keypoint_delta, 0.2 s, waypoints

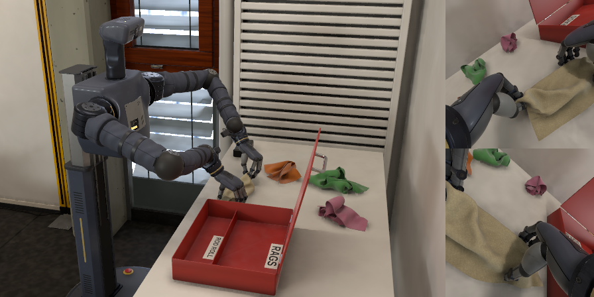R 45 932 1757, 3 100 3, 96 -2 -29, 67, tips 17 -10 123, 21 73 125, 4 72 126, -13 66 122, -28 66 109. L 111 905 1920, -10 97 -24, -83 5 55, 0, tips 15 -37 124, 21 -51 126, 2 -47 125, -12 -46 122, -27 -49 109. Base. Camera 1747, 0 38 93, 100 0 0

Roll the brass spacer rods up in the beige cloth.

R497503501515500496484501506t500544500i499479494m501488496r501495498l500500500 L500500500t503472487i499518492m503508495r500500500l500499500 B500500500
